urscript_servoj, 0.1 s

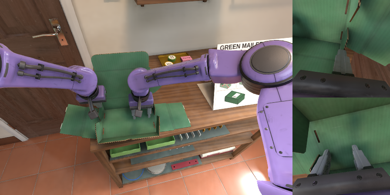R joints 118 13 52 91 -39 -73 81, 501 -38 27, 0 0 -100, 0 100 0, 56. L joints 153 -4 15 109 -12 -30 38, 538 140 88, 34 0 -94, 0 100 0, 0. Torso joints 645. Base. Head -7 48. Camera 126 -11 559, 66 -9 -74, -13 -99 0
servoj([2.0629, 0.2232, 0.8993, 1.5895, -0.6836, -1.2657, 1.4158]) # right
rq_move(104) # right
servoj([2.6666, -0.0676, 0.2625, 1.8995, -0.2082, -0.5233, 0.6670]) # left
rq_move(255) # left
set_torso([0.645])
set_base([0.000, 0.000, 0.0000])
set_head([-0.1306, 0.8384])

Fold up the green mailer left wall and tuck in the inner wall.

servoj([2.1112, 0.2094, 0.9353, 1.5914, -0.6222, -1.3228, 1.3895]) # right
rq_move(65) # right
servoj([2.6498, -0.0702, 0.2591, 1.8922, -0.2121, -0.5137, 0.6639]) # left
set_base([0.000, 0.000, 0.0005])
